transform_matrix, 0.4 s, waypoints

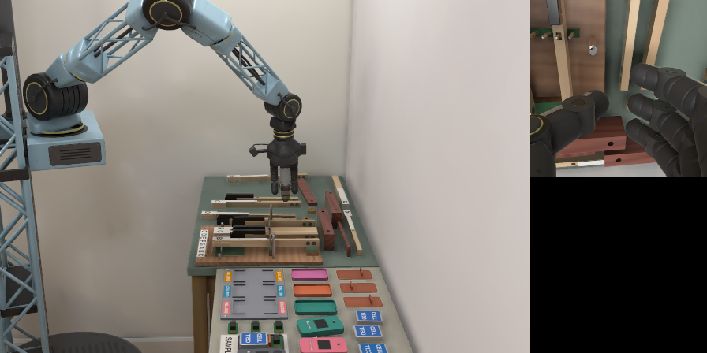R 689 -182 123, 8 12 -99, 30 94 14, 17, tips 0 -21 176, 30 19 178, 0 19 178, -30 19 178. Camera 5 -2009 833, 30 90 -32, 95 -32 0
matrix: -0.951 0.299 0.082 0.689 0.307 0.944 0.122 -0.182 -0.041 0.141 -0.989 0.123; gripper: 0.017; thumb: 0.000 -0.021 0.176; index: 0.030 0.019 0.178; middle: 0.000 0.019 0.178; ring: -0.030 0.019 0.178

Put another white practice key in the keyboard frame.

matrix: -0.951 0.302 0.065 0.725 0.309 0.932 0.189 -0.037 -0.003 0.200 -0.980 0.100; thumb: 0.000 -0.022 0.176; ring: -0.030 0.018 0.178
